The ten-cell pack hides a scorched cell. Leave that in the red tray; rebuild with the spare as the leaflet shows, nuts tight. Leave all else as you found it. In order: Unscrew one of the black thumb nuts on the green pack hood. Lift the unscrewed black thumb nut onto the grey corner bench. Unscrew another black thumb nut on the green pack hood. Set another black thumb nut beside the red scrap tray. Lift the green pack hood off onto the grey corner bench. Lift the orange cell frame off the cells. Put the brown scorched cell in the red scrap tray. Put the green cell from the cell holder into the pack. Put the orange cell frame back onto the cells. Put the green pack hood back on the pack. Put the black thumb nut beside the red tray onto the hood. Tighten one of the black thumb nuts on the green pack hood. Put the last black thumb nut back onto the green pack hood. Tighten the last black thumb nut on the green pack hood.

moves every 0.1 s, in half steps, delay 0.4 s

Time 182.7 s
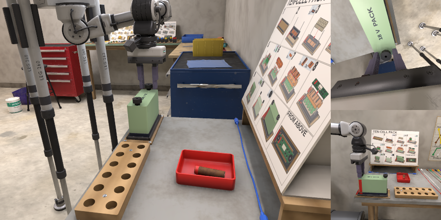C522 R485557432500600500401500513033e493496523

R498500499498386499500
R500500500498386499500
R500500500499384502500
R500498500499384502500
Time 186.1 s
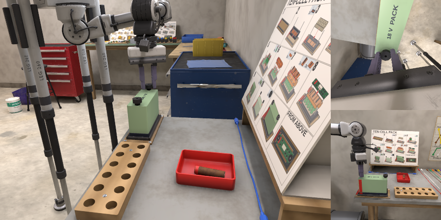C522 R485557432500600500401500484024e493499523

R498500499500614500500e504524495
R498500499500614500500
R500500500500616500500
R500498500500616500500
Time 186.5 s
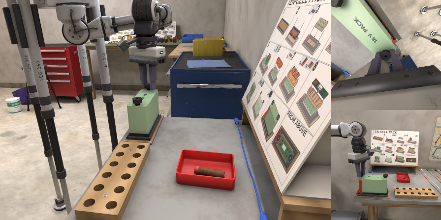C522 R485557432500600500424500565024e494503523

R500498500500616500500
R500498500498616499500
R500498500498614499500
R500498500500614500500
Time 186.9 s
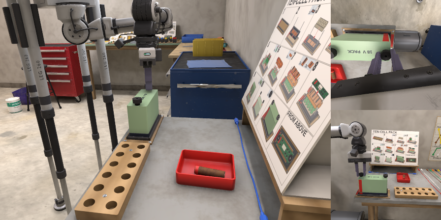C522 R485557432500600500501500600024e495507522

R500498500500616500500
R499498502500590500500
R500498500501544498500
hold
